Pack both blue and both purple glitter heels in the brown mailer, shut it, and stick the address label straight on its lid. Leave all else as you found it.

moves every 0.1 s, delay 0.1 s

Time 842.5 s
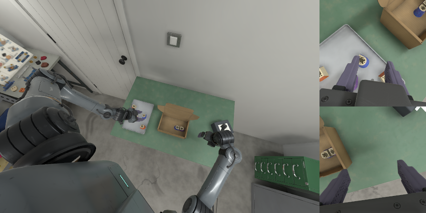C567 R579703277497600509588507453094e537645199 L464720324556580523536501407053e385601319

L463515509501491498500
L479517505500494499500
L491511502
L498504500500499500500
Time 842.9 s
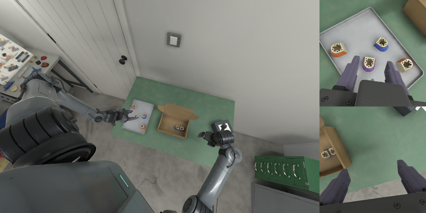C567 R579703276497600509588507453094e537645199 L448727328555578531549500413053e383603316

hold
L500500500
hold
hold
hold
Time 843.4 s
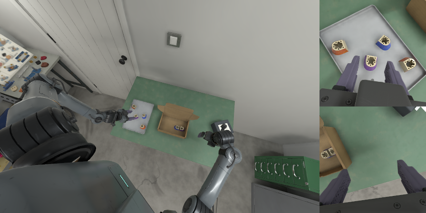C567 R579703276497600509588507453094e537645199 L447728328554578531549500413053e383603315

hold
L500500501
hold
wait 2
L502510501
